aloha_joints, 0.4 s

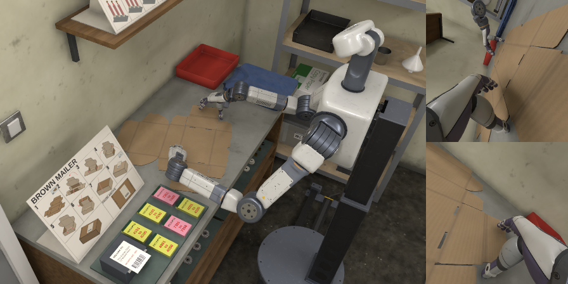R joints 26 13 -25 84 3 -61 26, 658 -155 20, 16 0 -99, 99 1 16, 96, tips 15 -12 123, 21 106 124, 4 106 125, -13 107 122, -28 104 102. L joints 23 26 -10 74 80 -62 -98, 628 233 27, 51 -18 -84, -13 95 -29, 90, tips 11 5 124, 21 -99 126, 4 -100 126, -12 -100 122, -28 -100 105. Torso joints 791. Base. Camera -47 1266 1346, 31 -65 -69, -88 -48 5
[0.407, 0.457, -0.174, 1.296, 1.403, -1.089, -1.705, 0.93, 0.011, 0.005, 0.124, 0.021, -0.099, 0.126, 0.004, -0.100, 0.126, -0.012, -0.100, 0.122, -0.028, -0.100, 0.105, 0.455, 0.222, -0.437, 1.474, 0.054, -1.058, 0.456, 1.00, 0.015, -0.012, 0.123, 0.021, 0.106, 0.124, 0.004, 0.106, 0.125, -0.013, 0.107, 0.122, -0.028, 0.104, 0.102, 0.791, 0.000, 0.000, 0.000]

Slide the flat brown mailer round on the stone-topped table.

[0.387, 0.447, -0.180, 1.344, 1.393, -1.080, -1.670, 0.87, 0.017, -0.001, 0.126, 0.021, -0.099, 0.125, 0.004, -0.100, 0.126, -0.012, -0.100, 0.122, -0.028, -0.100, 0.105, 0.463, 0.221, -0.469, 1.475, 0.034, -1.055, 0.494, 1.00, 0.017, -0.012, 0.123, 0.021, 0.106, 0.124, 0.004, 0.106, 0.125, -0.013, 0.107, 0.122, -0.028, 0.104, 0.102, 0.791, 0.000, 0.000, 0.000]
